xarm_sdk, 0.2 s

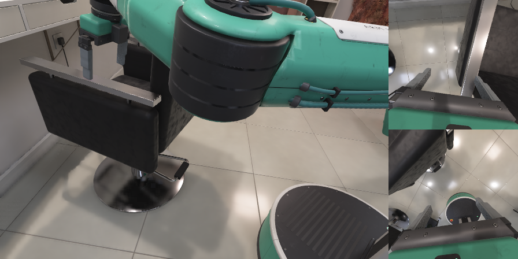R 575 62 981, 0 0 -100, 0 -100 0, 110. L 638 604 824, 17 10 -98, 50 -87 0, 110. Camera 93 778 1037, 60 -55 -59, -62 -78 10
right.set_servo_cartesian([574.9, 62.3, 980.6, 179.9, 0.1, 0.0])
right.set_gripper_position(850)
left.set_servo_cartesian([638.3, 604.4, 823.9, -179.9, -11.4, 29.8])
left.set_gripper_position(850)

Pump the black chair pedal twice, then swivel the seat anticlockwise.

right.set_servo_cartesian([574.8, 62.2, 980.8, 180.0, 0.1, 0.0])
left.set_servo_cartesian([689.6, 611.5, 813.5, -179.9, -11.3, 29.3])
